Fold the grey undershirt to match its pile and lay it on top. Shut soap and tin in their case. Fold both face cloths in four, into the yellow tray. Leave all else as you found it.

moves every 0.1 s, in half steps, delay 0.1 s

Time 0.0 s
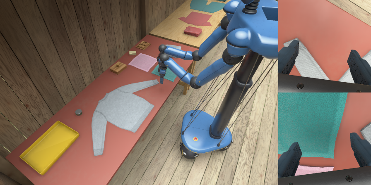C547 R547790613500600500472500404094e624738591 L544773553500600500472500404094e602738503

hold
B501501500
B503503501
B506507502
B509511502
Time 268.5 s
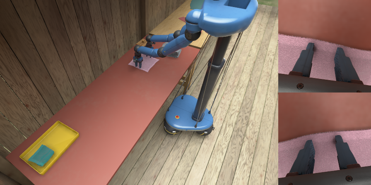C547 R520809691500600500583500444041e592727664 L489809645500600500417500556041e546728593

R502504499 L500508500500500500497
hold
R498502501500500500497 L500504500
R498504501500500500509 L500504500499500498496
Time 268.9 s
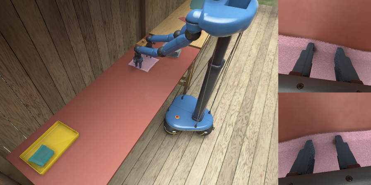C547 R520809691500600500583500444041e592727664 L489810645500600500417500556038e545727594

hold
R500504500 L502504499500500500503
L502504499
hold
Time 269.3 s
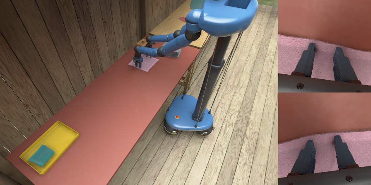C547 R520810691500600500583500444040e591727664 L488810645500600500417500556037e545727594

R500504500
hold
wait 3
R500504500500500500494 L502506499500500500494
hold
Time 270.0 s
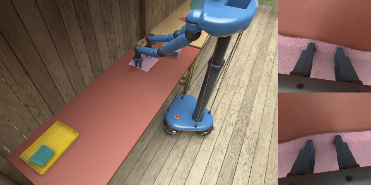C547 R520810691500600500583500444040e591726665 L488810645500600500417500556040e545727594

R502506499
hold
L502504499
hold
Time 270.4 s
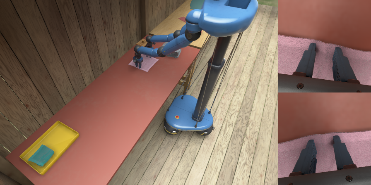C547 R520810691500600500583501444034e591726664 L489810645500600500417500556034e545727594

R500506500500500500495 L500506500499500498495
hold
L500504500500500500500
hold
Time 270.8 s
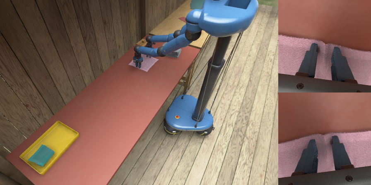C547 R520810691499600500583501444029e591726664 L489810645500600500417500556029e544726594

R502504499499500498495 L500506500500500500495
R502506499
hold
hold
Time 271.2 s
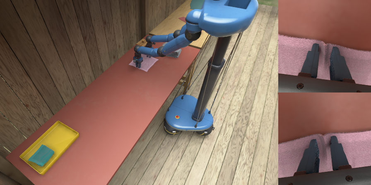C547 R520810691500600500583500444025e591726665 L488810645500600500417500556024e545727594

R502506499500500500494 L502504499500500500495
hold
L502506499
hold
R502506499499500498495 L502506499499500498495
